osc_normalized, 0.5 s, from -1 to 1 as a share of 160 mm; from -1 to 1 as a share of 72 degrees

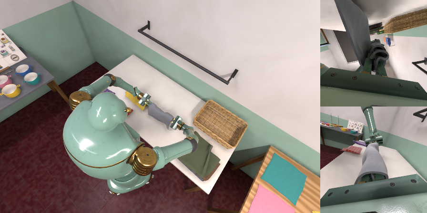R 471 -78 150, -1 100 -10, 88 5 47, 10. L 466 69 147, 1 -99 -11, 89 -4 45, 11. Base. Camera -58 -362 1288, 42 29 -86, 64 -76 6

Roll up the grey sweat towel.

[-0.160, 0.000, -0.101, -0.040, 0.023, -0.006, 0.90, -0.166, 0.002, -0.095, 0.039, 0.027, 0.005, 0.87, 0.000, 0.000, 0.000]
